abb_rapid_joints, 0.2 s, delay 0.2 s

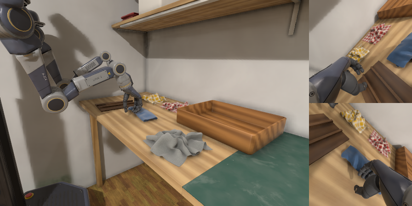R joints -45 27 38 89 -14 -85 -7, 500 -72 794, -20 -4 -98, 96 20 -20, 30, tips 15 24 124, 21 69 125, 4 70 126, -13 70 122, -27 72 109. L joints 6 27 -10 96 7 -85 -2, 553 170 868, 0 -1 -100, -99 13 -1, 30, tips 15 -24 124, 24 -69 126, 7 -69 125, -10 -40 66, -22 -39 59. Torso joints 553. Base. Camera 226 -893 1070, 44 86 -27, 89 -46 1
T_ROB_R: MoveAbsJ [-44.8,27.0,37.7,89.1,-14.0,-84.9,-6.9], vmax, fine, tool0;
T_ROB_R: g_MoveTo 30.1;
T_ROB_R: Set_thumb [14.8,24.3,124.3];
T_ROB_R: Set_index [20.8,69.4,125.1];
T_ROB_R: Set_middle [3.8,69.5,125.5];
T_ROB_R: Set_ring [-12.6,69.6,122.0];
T_ROB_R: Set_little [-27.5,72.2,109.3];
T_ROB_L: MoveAbsJ [6.0,27.1,-9.6,95.9,6.8,-85.1,-1.7], vmax, fine, tool0;
T_ROB_L: g_MoveTo 29.8;
T_ROB_L: Set_thumb [14.8,-24.4,124.4];
T_ROB_L: Set_index [23.7,-69.1,125.5];
T_ROB_L: Set_middle [6.5,-69.3,125.0];
T_ROB_L: Set_ring [-9.8,-40.4,66.1];
T_ROB_L: Set_little [-21.7,-39.3,59.2];
Set_torso [553.4];
Set_base [0.0,0.0,0.0];

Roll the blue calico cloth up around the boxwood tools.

T_ROB_R: MoveAbsJ [-46.2,23.4,37.7,93.5,-11.4,-86.7,-8.0], vmax, fine, tool0;
T_ROB_R: g_MoveTo 30.8;
T_ROB_R: Set_thumb [14.9,24.2,124.3];
T_ROB_R: Set_index [20.5,69.0,125.2];
T_ROB_R: Set_middle [3.5,70.0,125.6];
T_ROB_R: Set_ring [-12.6,69.5,122.0];
T_ROB_R: Set_little [-27.5,72.1,109.0];
T_ROB_L: g_MoveTo 30.1;
T_ROB_L: Set_thumb [15.0,-24.1,124.4];
T_ROB_L: Set_middle [6.5,-69.4,125.0];
T_ROB_L: Set_ring [-9.8,-40.4,66.2];
T_ROB_L: Set_little [-21.4,-39.4,58.7];
